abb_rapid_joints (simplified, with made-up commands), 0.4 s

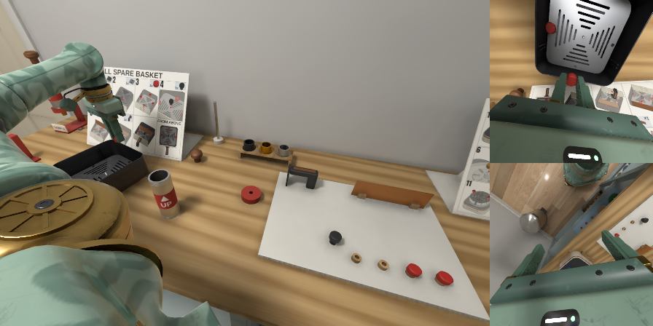R joints 143 50 -86 112 -106 145 -167, 347 -222 349, 0 0 -100, 0 100 0, 110. L joints 89 114 -75 72 133 -117 17, 183 748 127, 1 -1 -100, -33 94 -1, 19. Torso joints 280. Base. Head 52 37. Camera 144 68 449, 49 62 -61, 78 -62 0
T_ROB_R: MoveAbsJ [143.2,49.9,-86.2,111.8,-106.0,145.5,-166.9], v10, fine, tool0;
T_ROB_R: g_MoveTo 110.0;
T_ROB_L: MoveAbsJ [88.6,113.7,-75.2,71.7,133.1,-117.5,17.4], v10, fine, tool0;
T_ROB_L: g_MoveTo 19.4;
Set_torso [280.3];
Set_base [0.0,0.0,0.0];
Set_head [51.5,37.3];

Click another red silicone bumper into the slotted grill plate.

T_ROB_R: MoveAbsJ [143.1,49.9,-86.2,111.9,-106.0,145.4,-166.8], v10, fine, tool0;
T_ROB_L: MoveAbsJ [93.0,112.8,-88.8,69.8,127.0,-103.5,8.6], v200, fine, tool0;
T_ROB_L: g_MoveTo 0.4;
